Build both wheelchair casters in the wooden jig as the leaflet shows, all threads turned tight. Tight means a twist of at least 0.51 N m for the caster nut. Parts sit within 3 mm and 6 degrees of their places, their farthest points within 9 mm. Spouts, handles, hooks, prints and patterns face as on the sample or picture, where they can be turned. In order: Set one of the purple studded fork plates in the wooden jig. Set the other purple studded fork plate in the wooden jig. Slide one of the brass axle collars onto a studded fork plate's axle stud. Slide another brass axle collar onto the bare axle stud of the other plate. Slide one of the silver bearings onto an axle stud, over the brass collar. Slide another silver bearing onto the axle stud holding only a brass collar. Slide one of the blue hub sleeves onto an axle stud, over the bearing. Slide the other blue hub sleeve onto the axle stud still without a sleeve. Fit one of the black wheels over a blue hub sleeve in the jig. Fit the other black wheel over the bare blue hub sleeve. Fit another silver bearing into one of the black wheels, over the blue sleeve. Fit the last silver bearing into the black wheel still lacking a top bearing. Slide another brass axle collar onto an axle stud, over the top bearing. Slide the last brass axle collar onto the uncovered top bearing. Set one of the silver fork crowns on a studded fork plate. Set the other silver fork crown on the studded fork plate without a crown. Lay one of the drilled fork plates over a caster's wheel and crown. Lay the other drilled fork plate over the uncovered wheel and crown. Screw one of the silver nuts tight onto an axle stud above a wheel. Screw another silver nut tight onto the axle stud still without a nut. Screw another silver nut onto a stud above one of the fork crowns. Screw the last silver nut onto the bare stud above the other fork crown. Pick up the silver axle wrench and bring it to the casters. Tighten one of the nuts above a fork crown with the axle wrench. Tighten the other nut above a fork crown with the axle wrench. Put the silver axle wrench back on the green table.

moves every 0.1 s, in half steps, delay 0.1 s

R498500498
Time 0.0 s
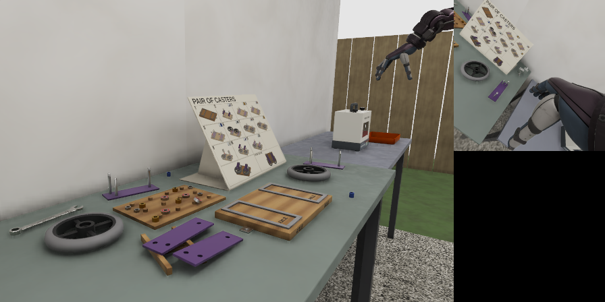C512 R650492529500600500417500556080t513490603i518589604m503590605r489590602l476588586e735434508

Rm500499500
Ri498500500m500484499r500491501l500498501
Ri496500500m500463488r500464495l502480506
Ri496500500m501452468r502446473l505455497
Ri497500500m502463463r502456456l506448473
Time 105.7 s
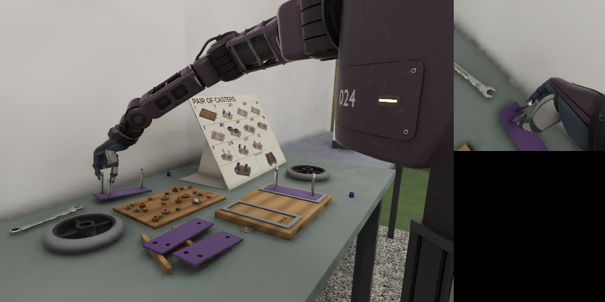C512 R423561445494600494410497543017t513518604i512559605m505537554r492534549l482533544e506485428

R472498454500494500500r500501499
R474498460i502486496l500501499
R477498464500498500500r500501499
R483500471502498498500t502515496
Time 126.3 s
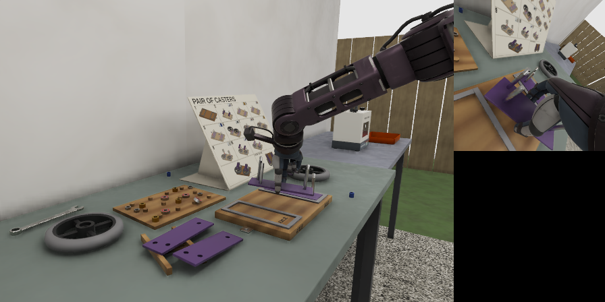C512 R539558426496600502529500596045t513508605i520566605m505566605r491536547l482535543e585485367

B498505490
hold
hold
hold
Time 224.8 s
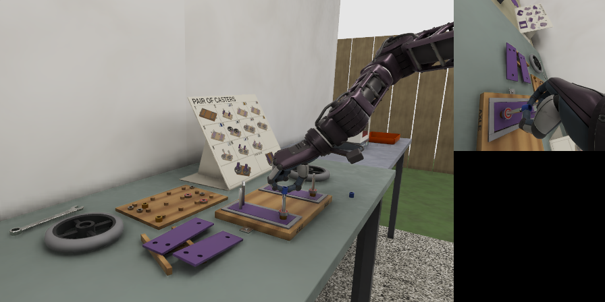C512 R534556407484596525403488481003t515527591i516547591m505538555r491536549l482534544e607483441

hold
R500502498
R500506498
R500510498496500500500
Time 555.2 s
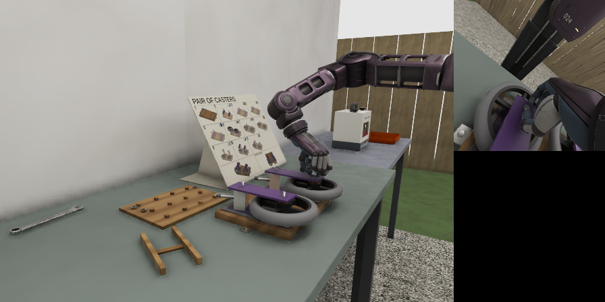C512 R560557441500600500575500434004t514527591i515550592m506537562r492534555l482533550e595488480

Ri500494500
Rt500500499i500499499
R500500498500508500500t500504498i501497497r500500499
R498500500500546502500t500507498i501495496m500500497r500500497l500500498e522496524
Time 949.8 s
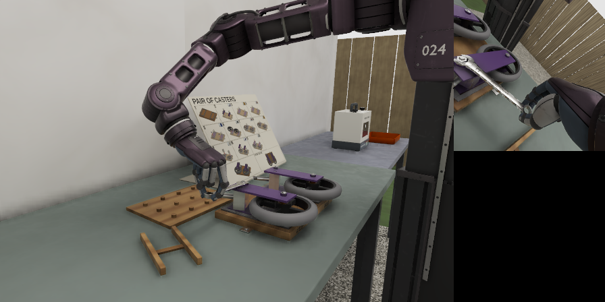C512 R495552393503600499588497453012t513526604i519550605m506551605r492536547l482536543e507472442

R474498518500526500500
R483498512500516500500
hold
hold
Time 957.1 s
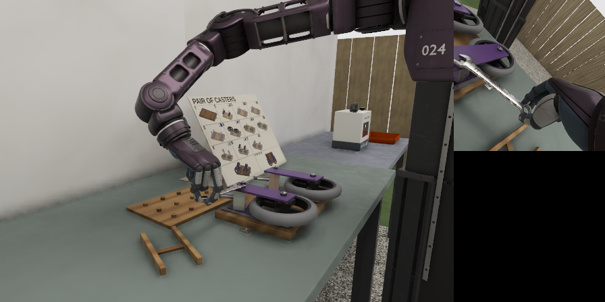C512 R495552386503600499590497456013t513526604i521551605m505552605r492536547l482536543e505472437

R550500479500466500500t501512497m500494498
R551498483500466500500
R549498488500468500500
R545498492500472500500
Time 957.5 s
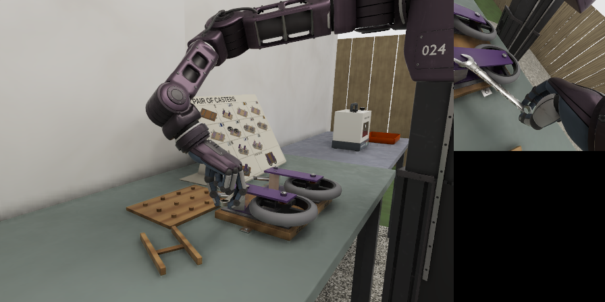C512 R506552382503600500598497482013t513526604i520551605m504552605r492536547l482536543e504472433

R534498497500478500500e497494490
R518498504e498494496
R509500507500496500500
R503500510
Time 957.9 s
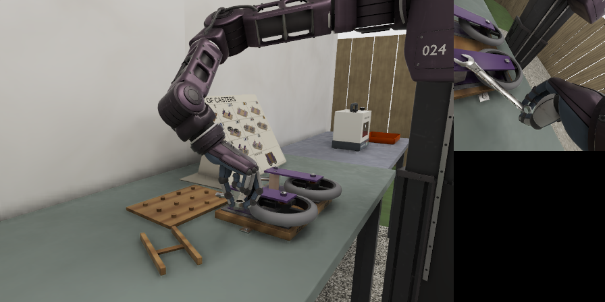C512 R510552383503600500600497492013t513526604i520551605m505552605r492536547l482536543e504471432

R501498508
hold
hold
hold
R504500500502498500500
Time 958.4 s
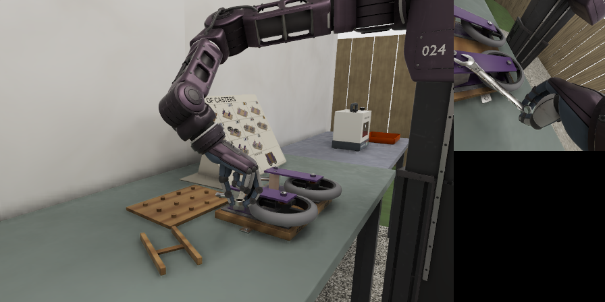C512 R510552384503600500600497493013t513526604i520551605m505552605r492536547l482536543e504471433

R508500499502496500500
R512498499500492500500
R514498501500490500500
R512498503
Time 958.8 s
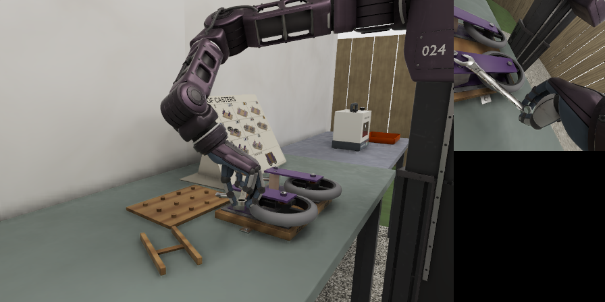C512 R512552384503600500600497497013t513526604i520551605m505552605r492536547l482536543e504471432

R508500503500496500500
R504500504
R501498506
R501498508
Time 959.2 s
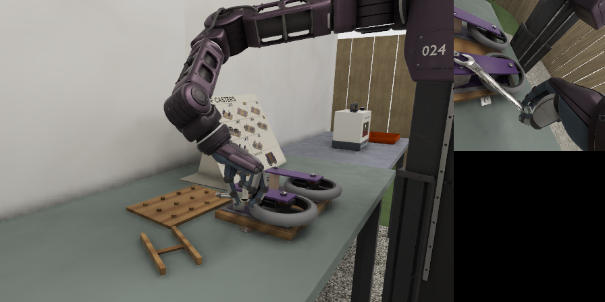C512 R513552385503600500600497499013t513526604i520551605m505552605r492536547l482536543e504471432

R501498508
R501500506
R500500504
Rt502513496i499493498m500493497
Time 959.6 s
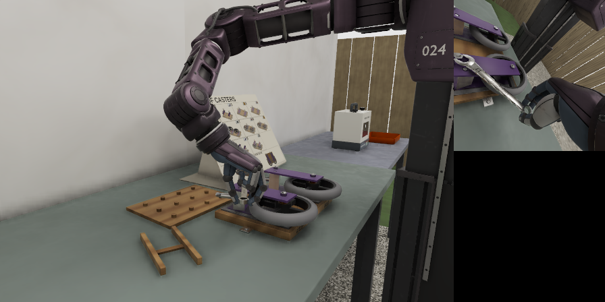C512 R512552386503600500600497499013t512526604i520551605m505552605r492536547l482536543e504471434

Rt502515495
Rt502517494i498492497m500492496
Rt502518494i498491497m500491496
hold
R504498504500498500500
R509498507500496500500
R509498509500494500500
R509500513502494500500
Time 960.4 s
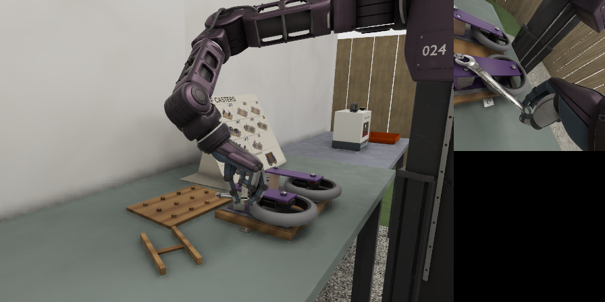C512 R513552387503600500600497501012t512526604i520550605m505551605r492536547l482536543e504471434

R505500512
R501500510500500500500
R497500506500504500500
R495500507500506500500
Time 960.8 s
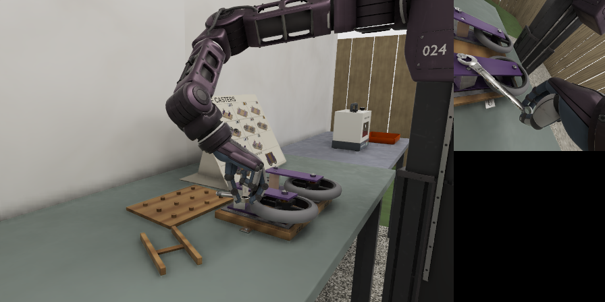C512 R513552388503600500600497502012t512526604i520550605m505551605r492536547l482536543e505471435

R496500504502506500500t504518494
hold
hold
R502500504500500500500
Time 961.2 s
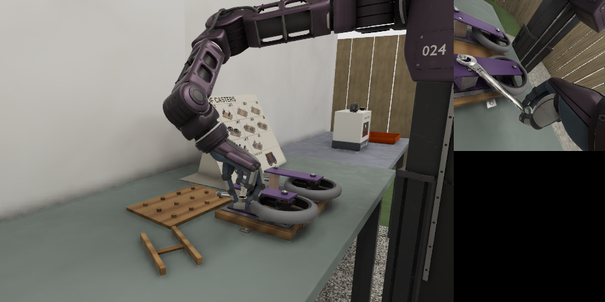C512 R512552388503600500600497499012t512526604i520550605m505551605r492536547l482536543e505471435

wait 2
R506500503501500506500
R508498503501498512500
R508498503499498516500
R508498503499498512500
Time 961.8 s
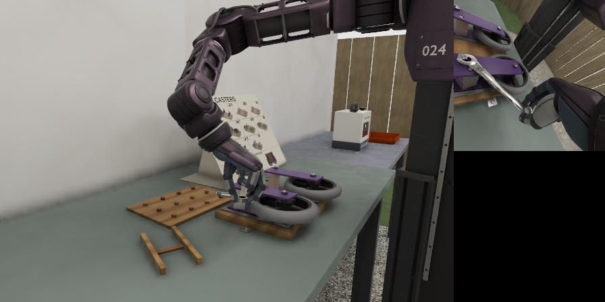C512 R512552388498600500600502500012t513526604i520550605m505551605r492536547l482536543e505470436

R508500503502496496500
R504500504502496480500
R500500502501500472500
R498500502500502474500e496512478
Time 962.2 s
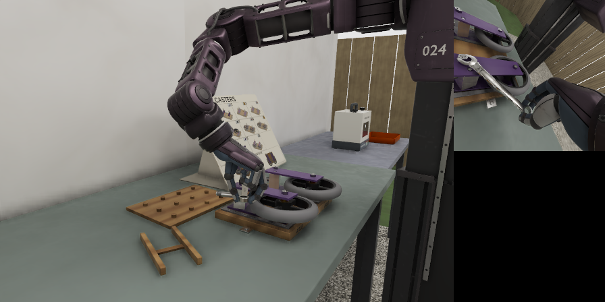C512 R512552388506600501600494502012t513526604i520550605m505551605r492536547l482536543e505471435

R498500502501504486500
R500500504500504500500
R504500504501502512500
R509500505499498516500
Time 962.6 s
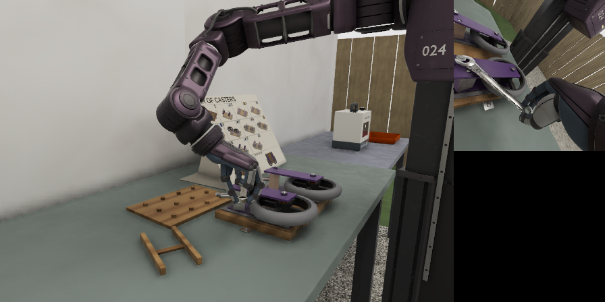C512 R512552388510600500600490500012t512526604i520550605m505551605r492536547l482536543e504472433

hold
R504498504500500504500
hold
hold
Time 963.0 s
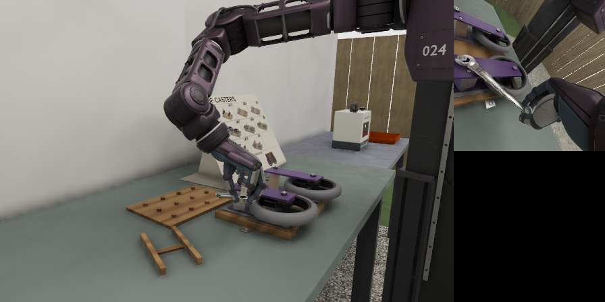C512 R512552388504600500600496500012t512526604i520550605m505551605r492536547l482536543e505470435

hold
R506500503501498508500
R508500503501498514500
R508500503501498514500
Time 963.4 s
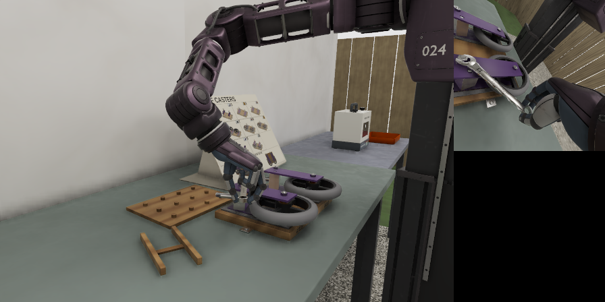C512 R512552388500600500600500501012t512526604i520550605m505551605r492536547l482536543e505470435

R508500503501498510500
R506500503500496496500
R504500504500496482500
R502500504502500474500
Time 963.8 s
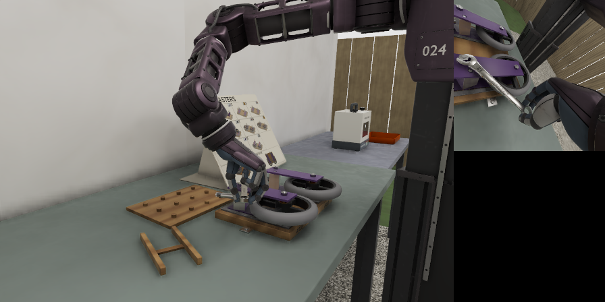C512 R513552388501600500600499504012t513525605i520550605m505551605r492536547l482536543e504470435

R498500502502502474500
R498500502501504486500
R502500504500504500500
R506498503501502512500
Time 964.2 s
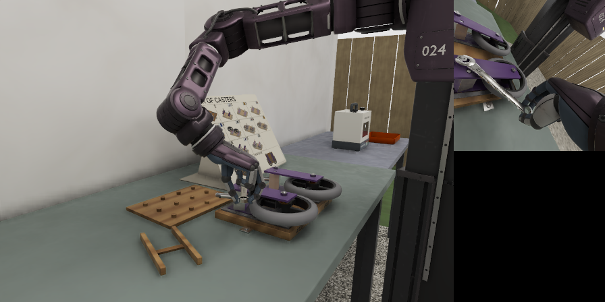C512 R512552388512599500599488502012t512525605i520550605m505551605r492536547l482536543e504472433

R508498503501498516500
hold
R504500504500500504500
hold
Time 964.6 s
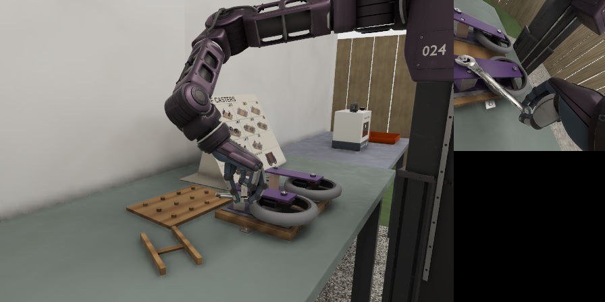C512 R513552388504600500600496502012t512525605i520550605m505551605r492536547l482536543e504471435

hold
R500500504501504506500
R496500502499508514500
R498498504499504516500
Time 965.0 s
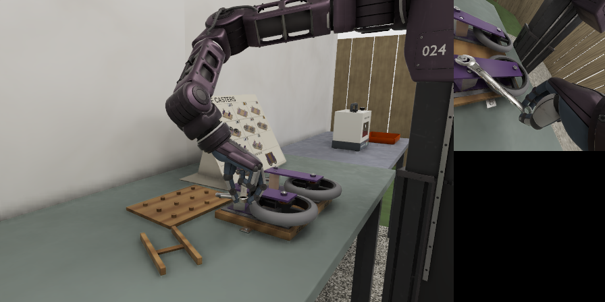C512 R512552388501600500600499500012t513525605i520550605m505551605r492536547l482536543e505470435

R504498502501500512500
R506498499502498496500
R504500498500498480500
R498500500499500472500
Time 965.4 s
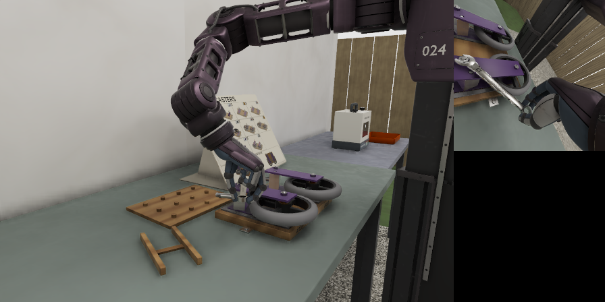C512 R512552389498600501600502500012t513525605i520550605m505551605r492536547l482536543e505470437

R496500500500502474500e496512476
hold
R500498498500504502500
R502498500499502512500
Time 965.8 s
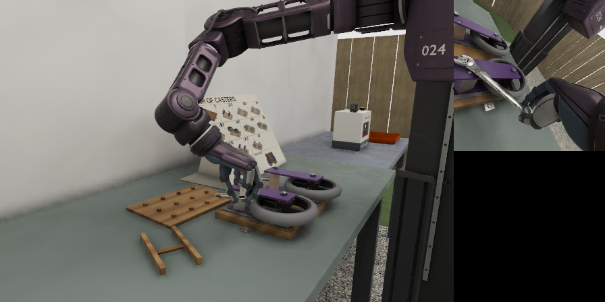C512 R511552388511599500599489498012t513526605i520550605m505551605r492536547l482536543e504472433

R504498500499500516500
R496498500501506512500
R486498501501514506500
R476500504500522502500
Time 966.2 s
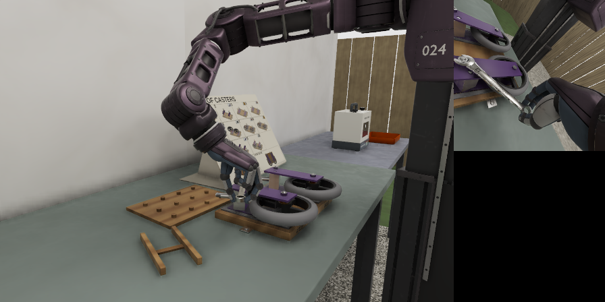C512 R510552389503600500600497496012t513525605i520550605m505551605r492536547l482536543e505470435

R472500504500524500500
R470500507500526500500
R469500509500526500500
R467500509500526500500
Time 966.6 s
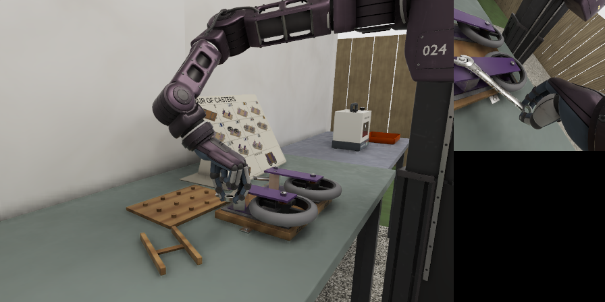C512 R505552390504600500598496478012t513527604i520551606m505552605r492536547l482536543e505471438

R473500508500522502500
R484500505500514502500
hold
hold
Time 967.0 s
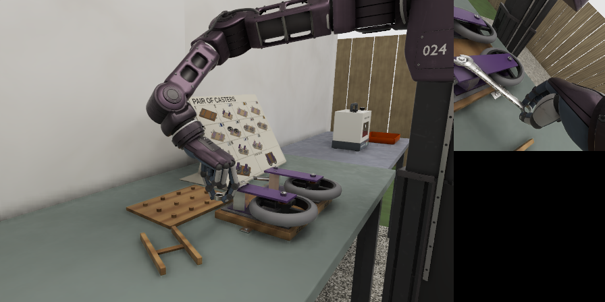C512 R500552391503600499594496466012t513528604i520552606m505553606r492536547l482536543e506471440

hold
R488498505500508500500
R479498510500518500500
R471498515500524502500
R473500514500522502500
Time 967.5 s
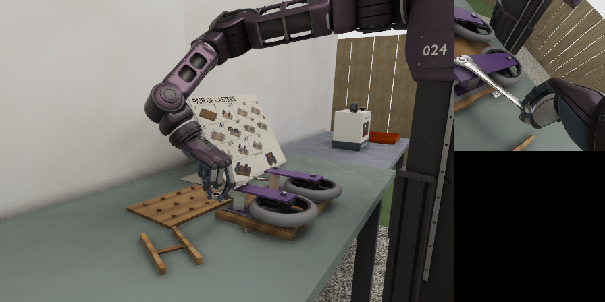C512 R498552392504600499592496461012t513527604i520552606m505553606r492536547l482536543e506471441

R483500510500514502500
R494500505t503515494i498489496
R500498500500502500500
R502498500
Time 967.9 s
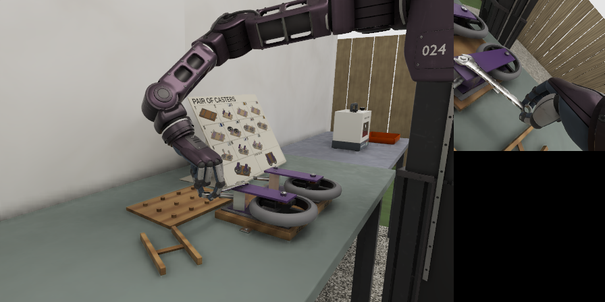C512 R494552394503600498587497451012t513527604i520552606m505553606r492536547l482536543e507471443

hold
R498500502502502500500
R492500505502508500500
R487500509500514500500
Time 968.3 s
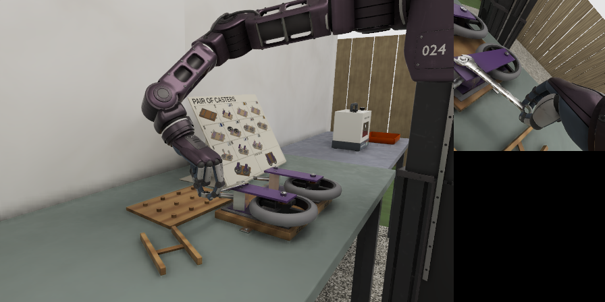C512 R494552394503600499587496450012t513526604i520551605m505552605r492536547l482536543e507471443

R481498516500520502500
R480498518500522502500e505494516
R482498518500520500500e503492510
R485500513500514500500e505496510
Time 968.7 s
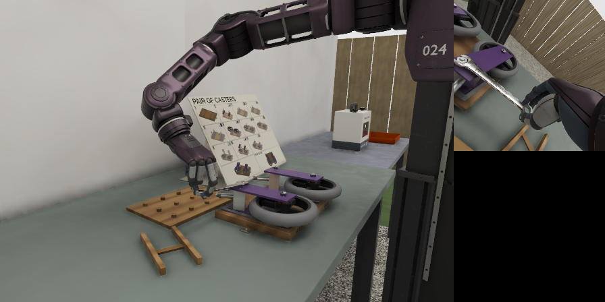C512 R491552396503600498580497440012t513527604i520551605m505552605r492536547l482536543e508471445

hold
hold
R500498502
hold
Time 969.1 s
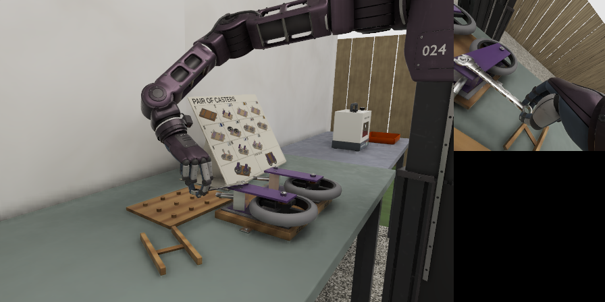C512 R489552398503600498576496435012t513527604i520551605m505552605r492536547l482536543e508471446

R500498500500502502500
R497498506500508502500
R491498511500514500500
R485500517500520500500
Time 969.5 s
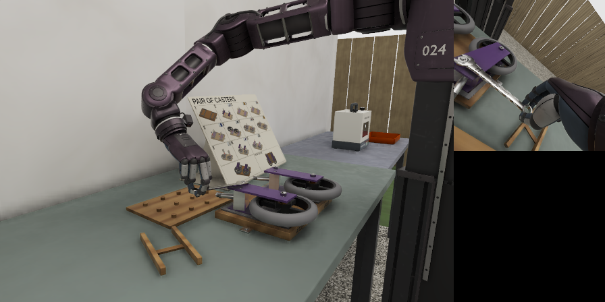C512 R488552399502600498574497433012t513527604i520551605m505552605r492536547l482536543e509471447

R480500524500522500500
R480500526500522500500
R484500524502520502500
R491500515502514502500
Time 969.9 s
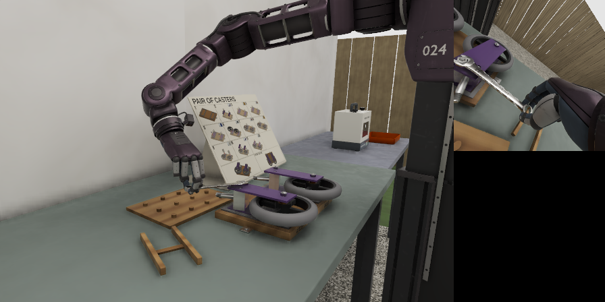C512 R484552403502600498562497422012t513527604i520551605m505552605r492536547l482536543e511471451

Rt502516495
R498498504500502500500
hold
R500500502
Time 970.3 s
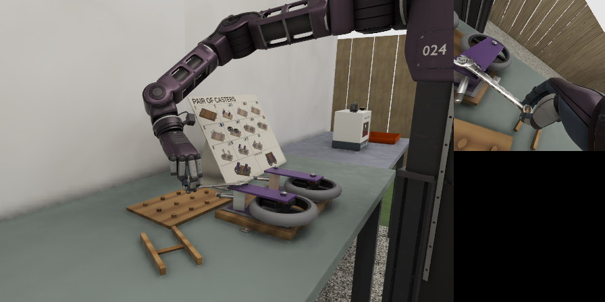C512 R484552404502600498560497420012t513527604i520551605m505552605r492536547l482536543e511471451

R497500506500506500500
R491500515500514500500
R486500525500520502500
R485500529500524502500
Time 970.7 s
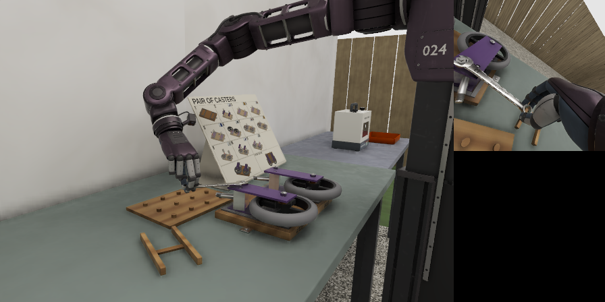C512 R483552406503600497555496417012t512527604i520551605m505553606r492536547l482536543e511471452

R488498525500520500500
R493500515
R499500506t503515495m500489495
hold
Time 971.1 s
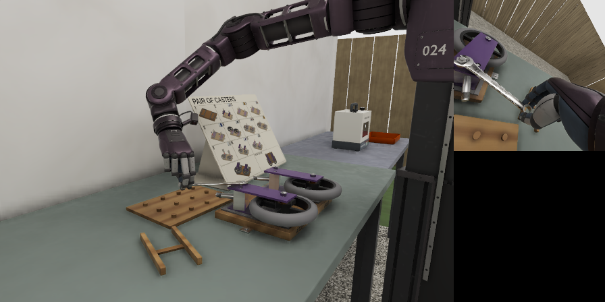C512 R481552409502600497546496411012t512527604i520551606m505553606r492536547l482536543e513470455

hold
R497498512502508502500
R494498521502516502500
R492498527500520500500
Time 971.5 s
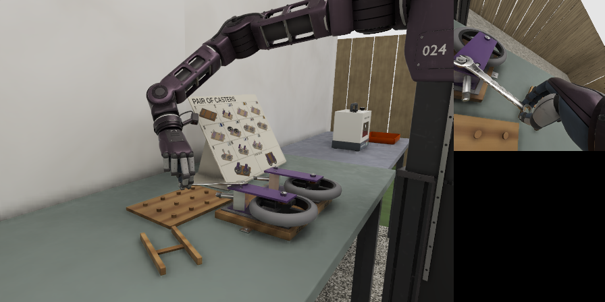C512 R480552410502600497543497410012t513527604i520551606m506553605r492536547l482536543e513470456

R493500529500520500500
R494500525t502513495m499487494
R495502516502506502500
R497502512t503511496i498486495m498484493
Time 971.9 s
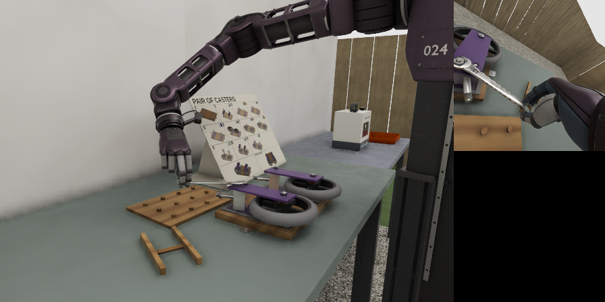C512 R479552413502600497534496406012t512530603i520554606m506556606r492536547l482536543e515470459

hold
hold
R504500496502488500500
R509500483502476500500
